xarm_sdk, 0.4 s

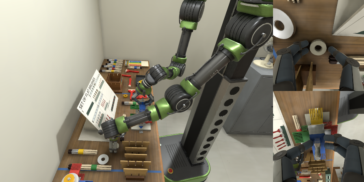R 423 30 176, 0 0 -100, -98 21 0, 25, tips 0 -21 129, 12 21 131, -12 21 131. L 617 180 18, 0 0 -100, -27 -96 0, 53, tips 0 36 145, 12 -35 147, -12 -35 147. Base. Camera 640 737 808, -19 -79 -59, -98 21 4
right.set_servo_cartesian([423.5, 29.8, 175.7, 179.7, 0.0, -102.3])
right.set_gripper_position(168)
right.move_thumb(0.0, -21.4, 128.7)
right.move_index(11.5, 20.6, 131.0)
right.move_middle(-11.5, 20.8, 130.6)
left.set_servo_cartesian([617.0, 180.0, 17.9, 179.9, -0.1, -16.0])
left.set_gripper_position(359)
left.move_thumb(0.0, 35.6, 145.4)
left.move_index(11.5, -34.8, 147.0)
left.move_middle(-11.5, -34.5, 146.7)
base.move(0.0, 0.0, 0.0)

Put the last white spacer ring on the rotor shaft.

right.set_servo_cartesian([423.6, 29.4, 173.5, 179.7, 0.0, -102.3])
right.set_gripper_position(160)
right.move_thumb(0.0, -22.4, 128.7)
right.move_index(11.5, 21.6, 131.0)
right.move_middle(-11.5, 21.8, 130.7)
left.set_servo_cartesian([617.3, 179.8, 16.6, 179.9, -0.1, -15.9])
left.set_gripper_position(286)
left.move_thumb(0.0, 30.6, 145.4)
left.move_index(11.5, -28.2, 147.0)
left.move_middle(-11.5, -29.5, 146.7)
base.move(0.0, -0.1, 0.0)
